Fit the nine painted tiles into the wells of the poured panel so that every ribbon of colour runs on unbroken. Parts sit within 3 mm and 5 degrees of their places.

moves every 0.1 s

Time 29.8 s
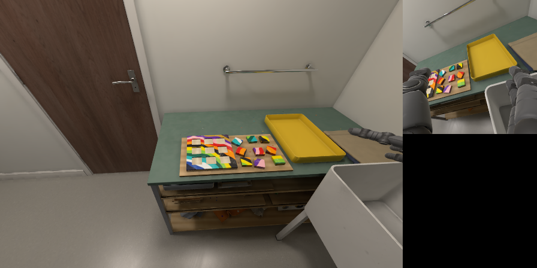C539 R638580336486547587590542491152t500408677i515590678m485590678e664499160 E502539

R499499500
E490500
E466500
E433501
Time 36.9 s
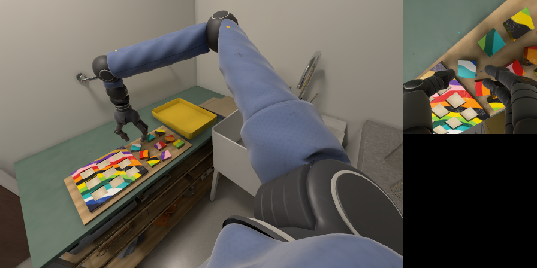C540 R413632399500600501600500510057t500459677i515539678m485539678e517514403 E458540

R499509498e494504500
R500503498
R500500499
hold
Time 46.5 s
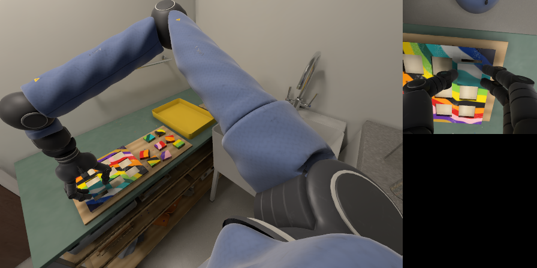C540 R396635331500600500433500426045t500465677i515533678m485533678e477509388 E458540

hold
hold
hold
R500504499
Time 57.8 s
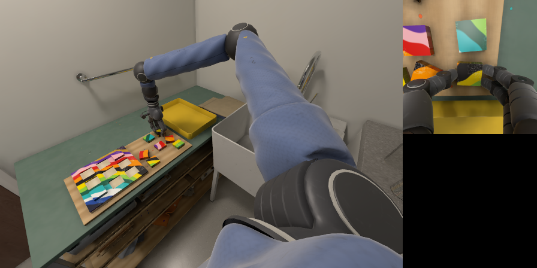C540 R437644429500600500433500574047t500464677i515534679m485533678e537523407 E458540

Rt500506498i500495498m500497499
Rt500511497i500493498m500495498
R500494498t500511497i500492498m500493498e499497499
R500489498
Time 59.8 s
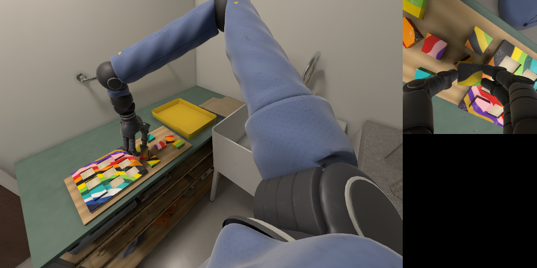C540 R425631379500600501480501402045t500465676i515533678m485533678e522499399 E458540

R491501462499454500500e480492493
R492502463500454500500e479493493
R492504463500455500500e477494492
R492507465500458500500e477496493
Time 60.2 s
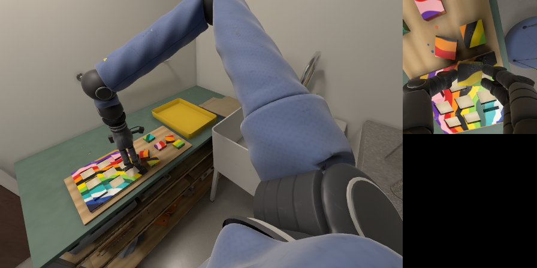C540 R421633363500600500548500412045t500465676i515533678m485533678e512494395 E458540

R494507472500466500500e481499495
R496506480499476500500e487501497
R498504488499486500500e493503499
R499502495
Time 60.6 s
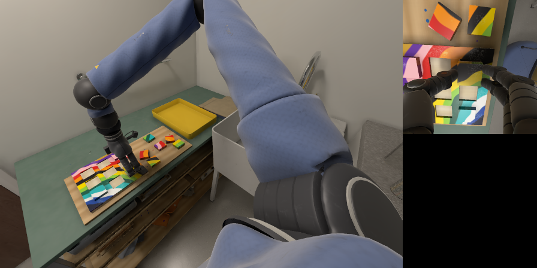C540 R420636356500600500573500432045t500465676i515533678m485533678e505493392 E458540

hold
R500499499
R500499499500500500500
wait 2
R500502499
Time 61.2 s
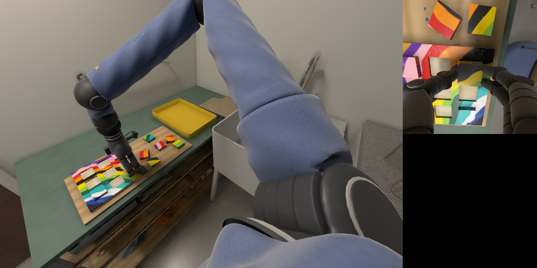C540 R419637356500600500573500432045t500465676i515533678m485533678e505494393 E458540

R501506499500501500500
R501506499
R500504499t500507499i500494499m500495499
R499502499t500502500i500498500m500498500
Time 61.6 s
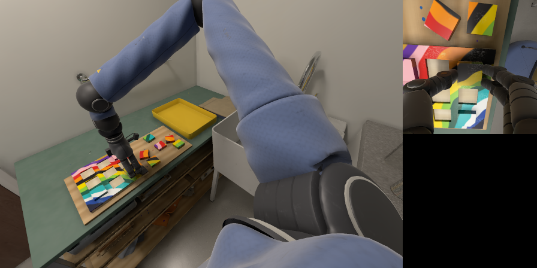C540 R420639356500600500572500431045t500465676i515533678m485533678e504496393 E458540

Rt500499500i500501500m500501500
R500500499t500498500i500502500m500502500
Rt500497500i500503500m500504500
Rt500497500i500504500m500504500
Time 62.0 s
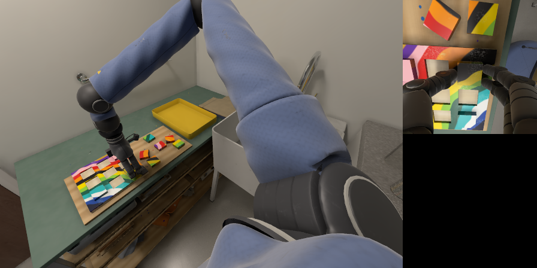C540 R420640357500600500572500431050t500463677i515535678m485535678e504496394 E458540

hold
Rt500498500i500503500
hold
hold
R500497498
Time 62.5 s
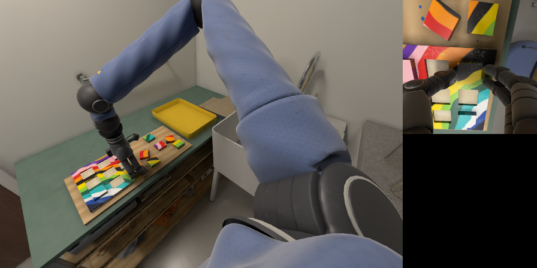C540 R420640356500600500572500431056t500460677i515539678m485538678e504496394 E458540

R500494499
R501489500501499500500
R503486504500497500500
R509485514500492500500
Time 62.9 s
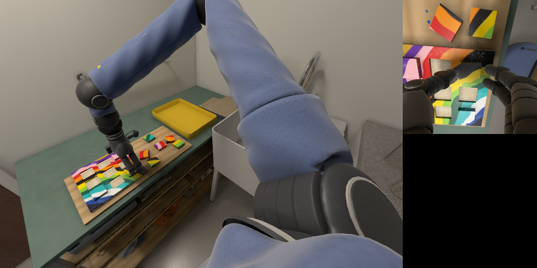C540 R421635358500600500575500434056t500460677i515539678m485538678e506494393 E458540

R516486526500486500500e532508511
R523488539500480500500e542511514
R527492548500475500500e547515514
R529494551501473500500e547518513
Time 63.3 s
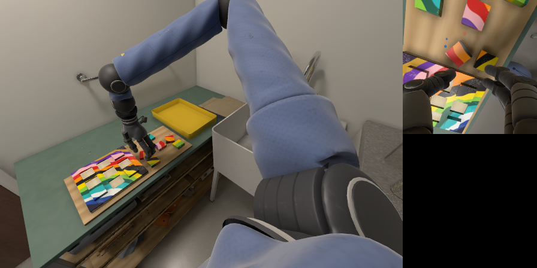C540 R431631377499600499592500461056t500460677i515539678m485538678e524497398 E458540

R530497551501473499500e545516511
R530498551501472499500e542521511
R529501550501472499500
R530506551501473500500
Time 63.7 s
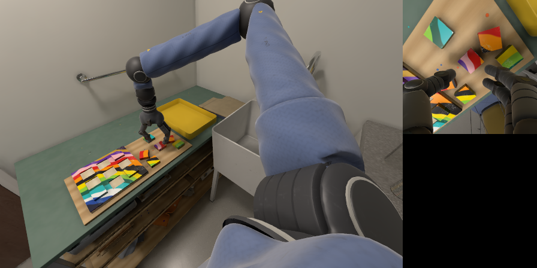C540 R444632399500600499600500503056t500460677i515539678m485538678e543505402 E458540

R528509548501475500500
R522510538501479500500e521520505
R515509527501485499500e515522506
R508507514502492500500e506513503
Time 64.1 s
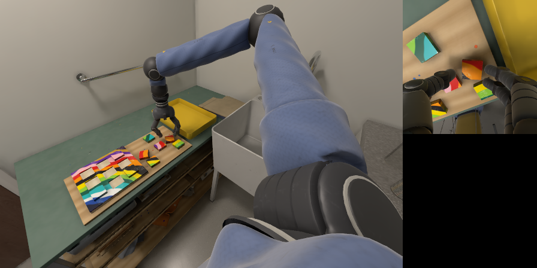C540 R453637415500600499595500530056t500460677i515539678m485538678e553511403 E458540

R503504504502497500500
hold
hold
R500506499
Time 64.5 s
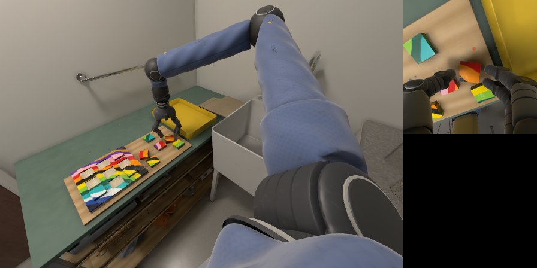C540 R454638416500600500595500532056t500460677i515539678m485538678e554512404 E458540

R500513499500501500500
R500514499
R500510498t500504500i500496500m500496500
R500505498t500505500i500495500m500495500
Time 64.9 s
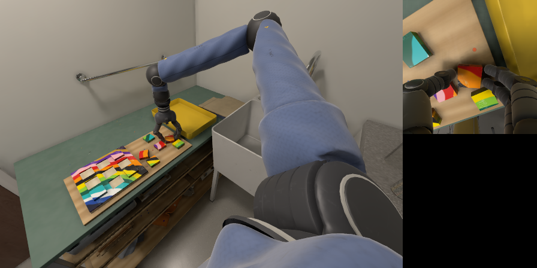C540 R454644415500600500595500531053t500462677i515537678m485537678e553515405 E458540

R500501499t500505500i500495500
R500499499t500505500i500495500m500495500
Rt500501500i500495500m500500501
Rt500503499i500498499m500498499
Rt500507498i500496499m500495499
Rt500511497i500493498m500492498
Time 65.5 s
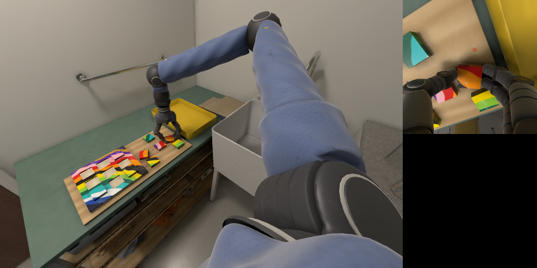C540 R454644415500600500595500531047t500465677i515534678m485534678e553516405 E458540

R500494499
R500489498i500492498
R499483497m500492498
R496480495500499500500
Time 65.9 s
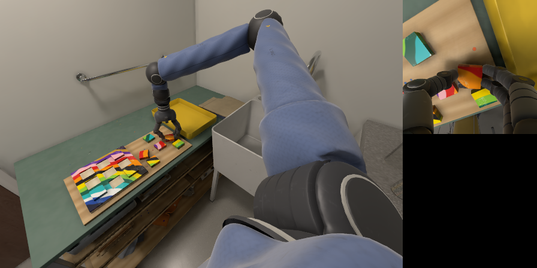C540 R454640415500600500595500531045t500466676i515534678m485534678e554514404 E458540

R487478487500496500500
R477479477500493499500e478487498
R467483467500490499500e466484497
R460489461500488500500e460488497
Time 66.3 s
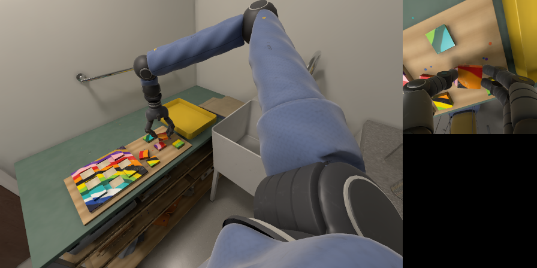C540 R444632406500600500592500540045t500466676i515533678m485533678e545508403 E458540

R458494459500488500500e457492497
R457497458500487500500
R457499457499487500500
R458501457499487500500
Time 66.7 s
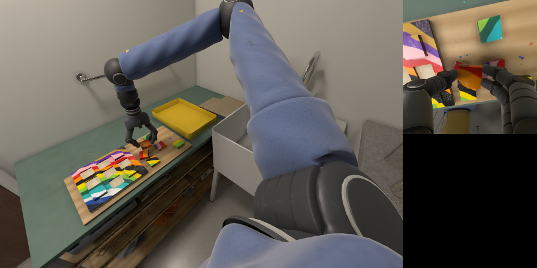C540 R425631389501600500582499557045t500466676i515533678m485533678e524504401 E458540

R458504458500487501500e452500492
R460507461500488501500e454501491
R468507468500491501500
R478507477499493501500
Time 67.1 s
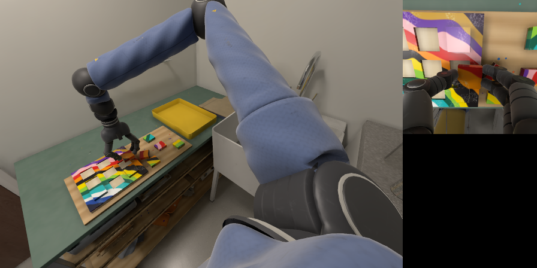C540 R409634373500600501571499571045t500466676i515533678m485533678e504504397 E458540

R489505488
R496502495500499500500
hold
hold
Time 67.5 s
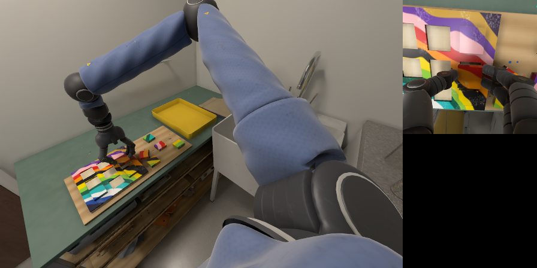C540 R405636370500600500568500573045t500466676i515533678m485533678e500505396 E458540

hold
R500503499
R499507499
R499507499
